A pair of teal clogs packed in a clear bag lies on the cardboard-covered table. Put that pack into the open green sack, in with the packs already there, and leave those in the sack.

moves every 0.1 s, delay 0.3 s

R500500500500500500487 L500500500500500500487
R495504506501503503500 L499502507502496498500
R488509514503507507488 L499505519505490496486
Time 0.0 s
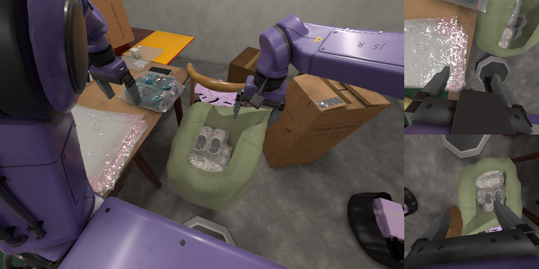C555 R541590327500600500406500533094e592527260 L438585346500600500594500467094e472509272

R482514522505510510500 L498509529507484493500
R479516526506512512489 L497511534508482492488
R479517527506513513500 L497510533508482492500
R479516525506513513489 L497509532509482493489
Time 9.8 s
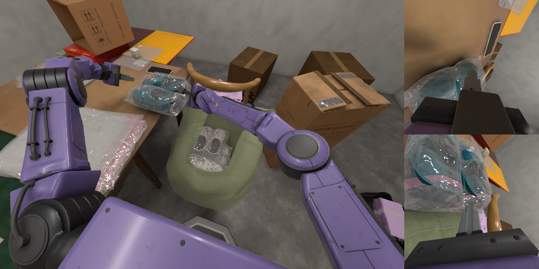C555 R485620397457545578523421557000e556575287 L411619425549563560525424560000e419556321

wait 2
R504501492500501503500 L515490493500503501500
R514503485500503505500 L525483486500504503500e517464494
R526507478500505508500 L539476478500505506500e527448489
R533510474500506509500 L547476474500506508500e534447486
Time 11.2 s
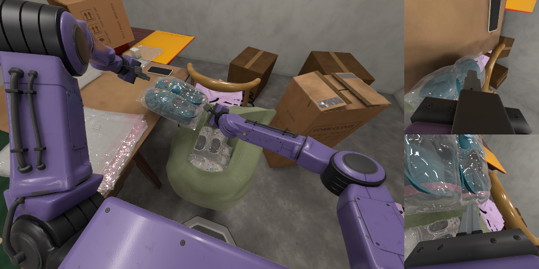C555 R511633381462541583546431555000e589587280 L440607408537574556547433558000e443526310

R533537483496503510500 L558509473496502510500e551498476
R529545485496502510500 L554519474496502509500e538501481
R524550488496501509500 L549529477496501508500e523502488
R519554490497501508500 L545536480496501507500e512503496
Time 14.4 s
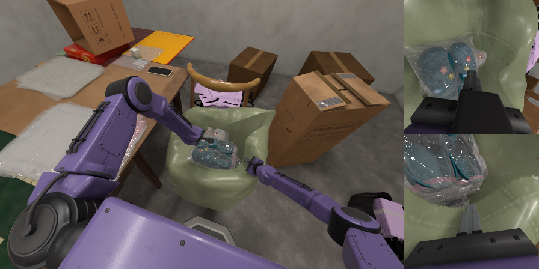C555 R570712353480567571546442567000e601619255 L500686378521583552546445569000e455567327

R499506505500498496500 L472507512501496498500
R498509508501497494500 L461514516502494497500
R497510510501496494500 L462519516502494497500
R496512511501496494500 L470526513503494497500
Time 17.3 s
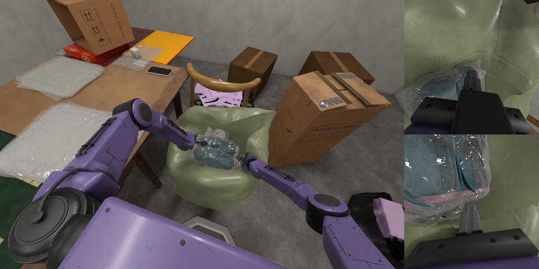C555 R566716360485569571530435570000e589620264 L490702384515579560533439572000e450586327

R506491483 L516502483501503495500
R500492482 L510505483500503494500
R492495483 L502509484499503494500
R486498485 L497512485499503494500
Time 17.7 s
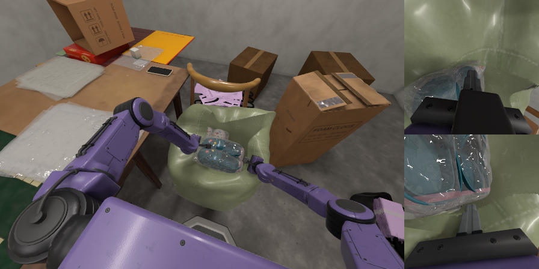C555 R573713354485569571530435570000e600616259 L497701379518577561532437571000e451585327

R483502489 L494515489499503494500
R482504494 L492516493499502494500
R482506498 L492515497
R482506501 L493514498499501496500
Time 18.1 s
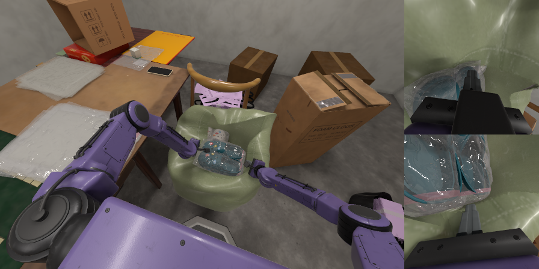C555 R572712348485569571530435570000e605615255 L496705375523576561530435570000e447588327

R483506502 L494512500
R484505502 L495511500
R487504501 L498507500499501498500
R489504500
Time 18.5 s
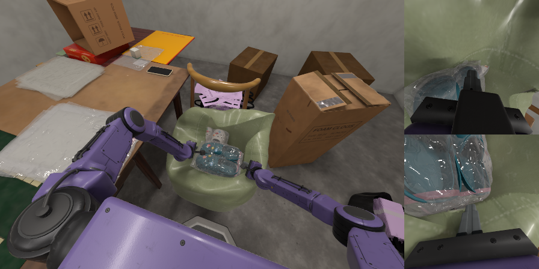C555 R568715348485569571530435570000e603618255 L492710374527575560528434570000e442593326

hold
hold
hold
hold
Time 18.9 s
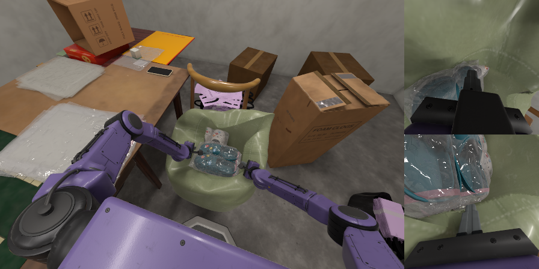C554 R566715349485568571531435569000e601619256 L489712376528575560527434570000e440596325

hold
hold
L505502496
hold
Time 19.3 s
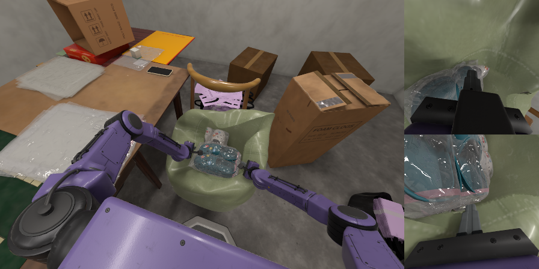C554 R565716349485568571531435569000e601619256 L489712376528575560527434570000e440596325

hold
hold
hold
hold
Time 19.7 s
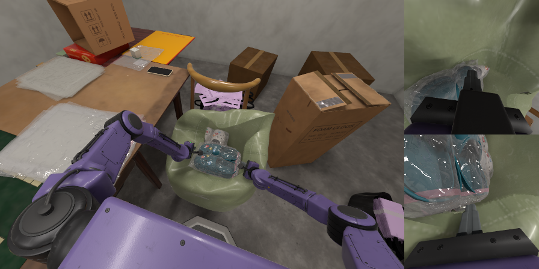C555 R565716349485569571530435570000e601619256 L489712375528575560527434570000e440596325

hold
hold
hold
hold
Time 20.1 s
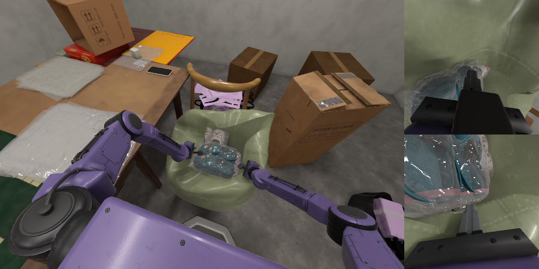C555 R565716349485569571530435570000e601619256 L489712375528575560527434570000e440596325

hold
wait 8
R499501501 L503501502
R502503502 L501502505
R502507501 L500506504
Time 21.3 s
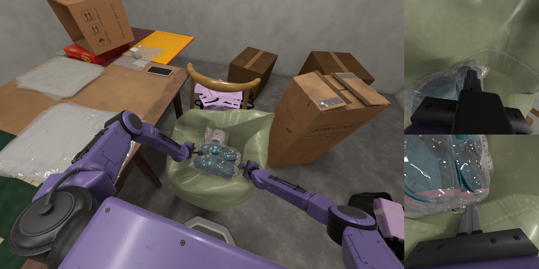C555 R565716348485569571530435570000e601619256 L489712375528575560527434570000e440596325

R500510499 L499510500
R496508499 L502509497
R492503501 L507504497
R494499502 L507499498
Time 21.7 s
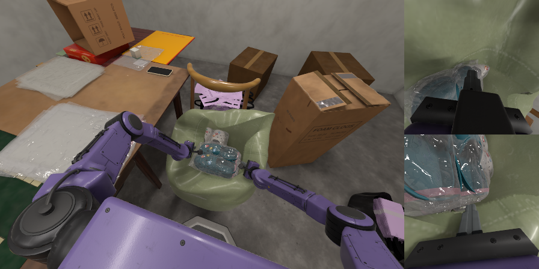C555 R566717349484568571530435570000e600620256 L489713377529575559527434570000e440597324

R495497501 L506496498
R496493502 L506490498500501500500
R498490502 L507484498500501501500
R502488504 L511478499500501502500
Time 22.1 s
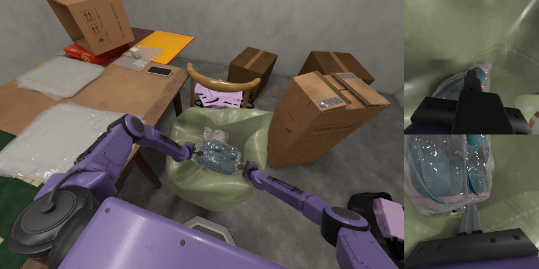C555 R565719349484569571530435570000e598622256 L490715376528575560527434570000e441599324

R505488505 L514475501500501503500
R509488507 L518474503500501503500
R516490507 L517473506501500504500
R519492508 L520475507501500504500
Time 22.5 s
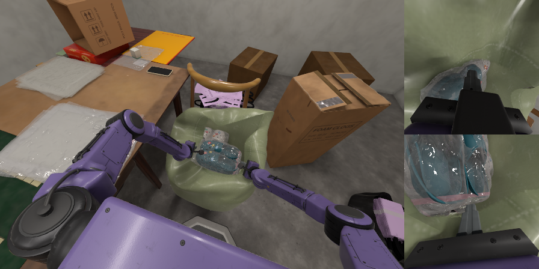C555 R566716349484569571530435570000e600619256 L491710376527575560528434570000e442594325

R521493509 L523476507501500504500
R522495509 L524477509501500504500
R522496510 L525478509502500504500
R520497510 L523481509
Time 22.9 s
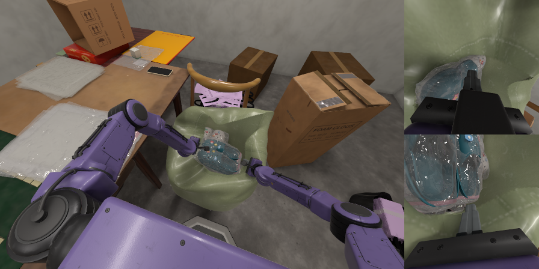C555 R570713352483568571530435570000e602616257 L498701377524576561531435569000e448586327

R518497510 L520485509501500503500
R512499506 L513491506
L507496503
hold
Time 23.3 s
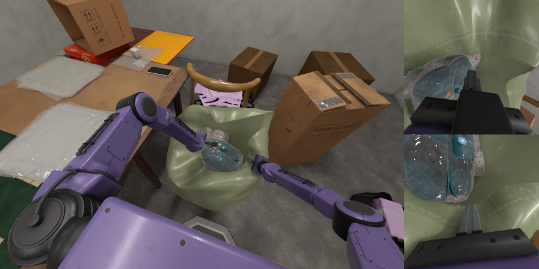C555 R578711355483568571530435570000e603615258 L506693380521576562534435568000e456579327

R500500500
hold
hold
hold
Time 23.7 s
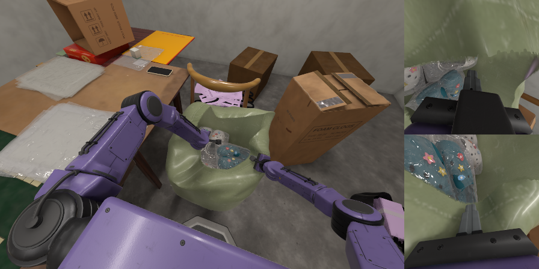C555 R581711357483568571530435570000e602615259 L510691382520576562535435568000e460578327

hold
hold
hold
hold
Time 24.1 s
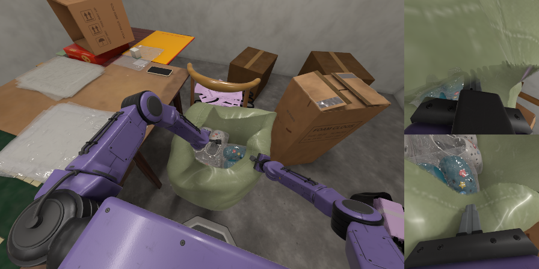C555 R581711357483568571530435570000e602615259 L510691382520576562535435568000e460578327

hold
hold
hold
hold
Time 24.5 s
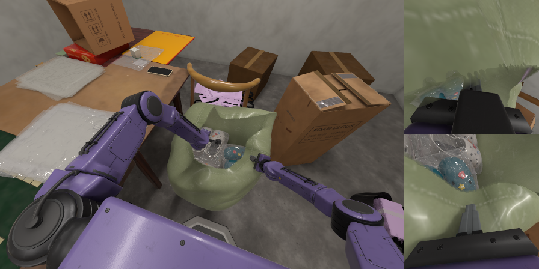C555 R581711357483568571530435570000e602615259 L510691382520576562535435568000e460578327

hold
hold
hold
hold
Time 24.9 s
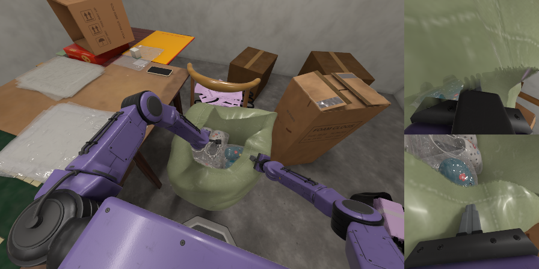C555 R581711357483568571530435570000e602615259 L510691382520576562535435568000e460578327

hold
hold
hold
hold
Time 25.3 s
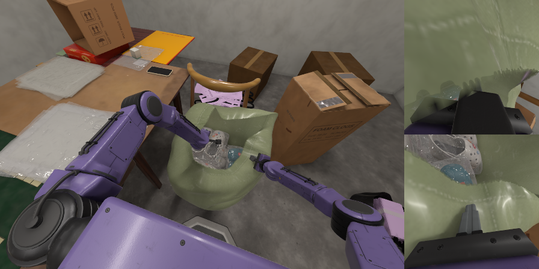C555 R581711357483568571530435570000e602615259 L510691382520576562535435568000e460578327

hold
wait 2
R502486493500500500510 L498485493500500500510
R504472485500500500516 L495470486500500500516
R506457478 L494456481
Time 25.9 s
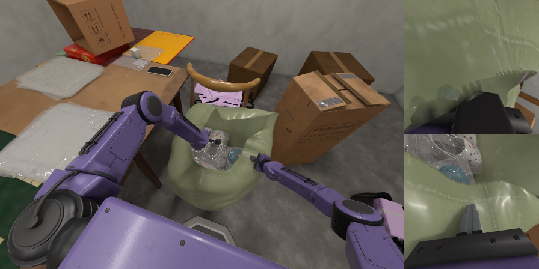C555 R581711357483568571530435570000e602615259 L510691382520576562535435568000e460578327

R506452476500500500518 L494453479500500500518
R506447478 L494452481
R506446480500500500519 L494454483500500500519
R505444481 L495455484
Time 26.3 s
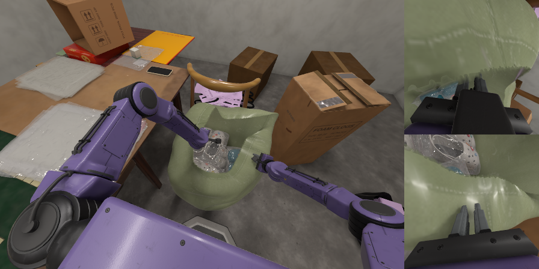C555 R582703353483568571530435570016e610607256 L509683378520576562535435568016e457569327

R505443482499500500521 L495456485500500501521
R505442483 L495456485
R506442483499500500520 L495456485500500500520
R506443483 L496456485500500500500
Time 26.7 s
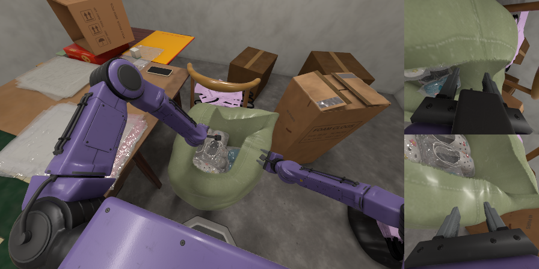C555 R584684345484568572531435569053e622590251 L506666372520576562535435567053e453553325

R506446484e505450481 L496458486
R504462489e502464486 L497471490
Re501481492
R500496499
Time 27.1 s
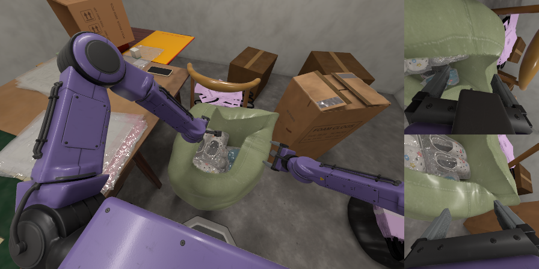C555 R586663339484568571531435570094e627571245 L505650366520575563535435567094e448539319

hold
hold
hold
hold
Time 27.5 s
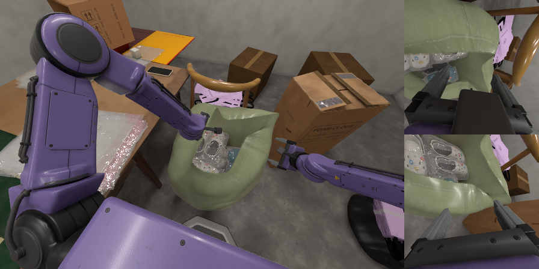C555 R587654336484569571531435570094e628563241 L504643364520576562535435567094e447533315

hold
hold
hold
hold
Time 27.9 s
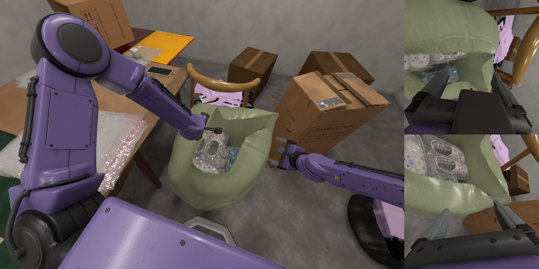C555 R586654336484569571530435570094e628562241 L504643364520576562535435567094e447533315

hold
hold
hold
hold
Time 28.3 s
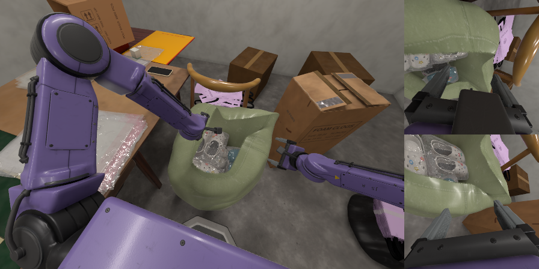C555 R586654336484569571530435570094e628562241 L504643364520576562536435567094e447533315

hold
hold
hold
hold
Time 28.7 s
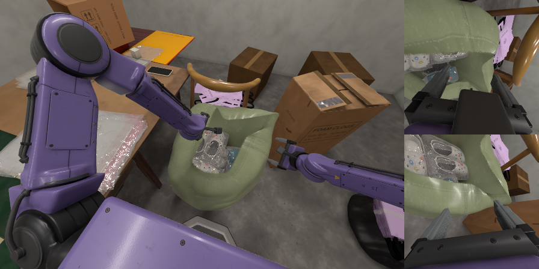C555 R586654336484569571530435570094e628562241 L504643364520576562536435567094e447533315

done
